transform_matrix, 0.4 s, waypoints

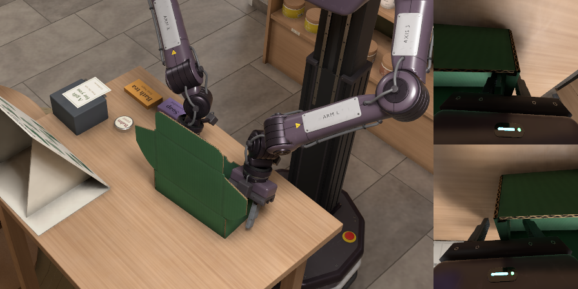R 474 -121 20, 40 -6 -91, 1 100 -6, 74. L 478 117 19, 40 6 -92, 1 100 7, 37. Base. Camera 1365 727 1385, -55 -43 -72, -64 76 3
right matrix: -0.915 0.007 0.404 0.474 -0.017 0.998 -0.055 -0.121 -0.404 -0.057 -0.913 0.020; gripper: 0.074
left matrix: -0.918 0.012 0.397 0.478 0.041 0.997 0.063 0.117 -0.395 0.074 -0.916 0.019; gripper: 0.037
base: 0.000 0.000 0.000

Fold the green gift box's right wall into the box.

right matrix: -0.919 0.014 0.393 0.479 -0.009 0.998 -0.056 -0.121 -0.393 -0.055 -0.918 0.017; gripper: 0.073
left matrix: -0.921 0.006 0.389 0.483 0.033 0.998 0.062 0.116 -0.388 0.070 -0.919 0.016; gripper: 0.036
base: -0.001 0.000 0.000
